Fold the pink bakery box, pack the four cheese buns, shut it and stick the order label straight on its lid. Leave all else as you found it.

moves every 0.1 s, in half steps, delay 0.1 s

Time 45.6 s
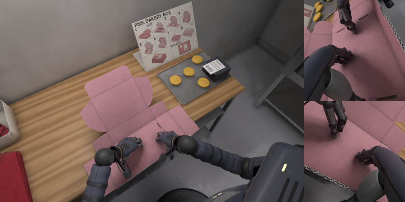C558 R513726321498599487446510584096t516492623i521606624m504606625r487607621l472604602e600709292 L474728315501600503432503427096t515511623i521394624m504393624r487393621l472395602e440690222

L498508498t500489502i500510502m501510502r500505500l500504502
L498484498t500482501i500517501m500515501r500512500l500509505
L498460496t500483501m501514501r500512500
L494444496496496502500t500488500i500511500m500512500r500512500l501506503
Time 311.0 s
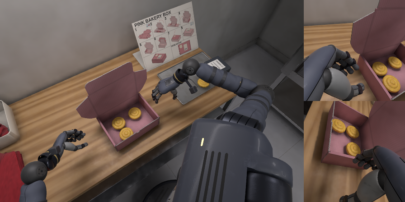C558 R520701380499600500401499484077t515501625i521592626m504592625r488593621l473594607e614665349 L426691320563571531544500410029t515475624i521431625m504431625r488431622l473429610e421672205

R586508563500526498500
R586508563500526498500
R584508562500526498500
R584508562500526498500
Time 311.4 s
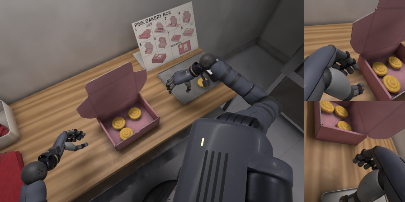C558 R538702393499600500400499503077t515501625i521592626m504592625r488593621l473594607e618669341 L426691320563571531544500410029t515475624i521431625m504431625r488431622l473429610e421672205

R584508562500526498500
R584508562500524500500
R584508562500524500500
R584508560500526498500e506492500
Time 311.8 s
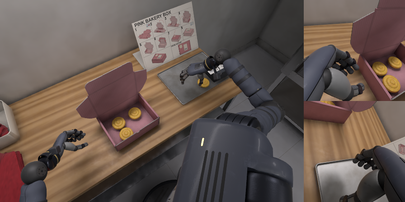C558 R557703407499600500402499522077t515501625i521592626m504592625r488593621l473594607e619670338 L426691320563571531544500410029t515475624i521431625m504431625r488431622l473429610e421672205

R582506560500526498500e506488506
R582504562500524498500
R565504548500520498500
R531502523
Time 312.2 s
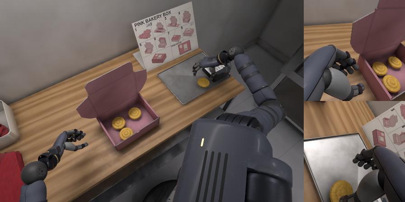C558 R575705420500600500408500540077t515501625i521592626m504592625r488593621l473594607e620668340 L426691320563571531544500410029t515475624i521431625m504431625r488431622l473429610e421672205

hold
R498498498502500500500
hold
hold
